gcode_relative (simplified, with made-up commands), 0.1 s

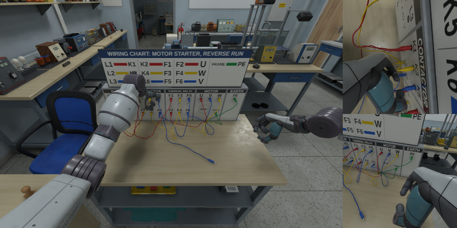R 642 -404 1016, 3 43 -90, 100 -8 0, 13, tips 24 35 133, 26 82 136, 9 54 92. L 943 91 1001, 50 -72 -48, 6 -52 85, 13, tips 25 -35 133, 26 -83 135, 9 -54 92. Base. Head 0 38. Camera 164 0 1519, 79 0 -62, 0 -100 0

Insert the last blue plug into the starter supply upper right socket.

T1 G91 G1 X0.0 Y0.0 Z0.0 A0.0 B0.0 C0.0 S13.2
T2 G91 G1 X-25.6 Y-1.3 Z1.6 A1.5 B-0.1 C-3.3 S13.0
T2 M100 (thumb) -0.7 -1.2 -0.2
T2 M100 (index) 0.0 0.9 0.1
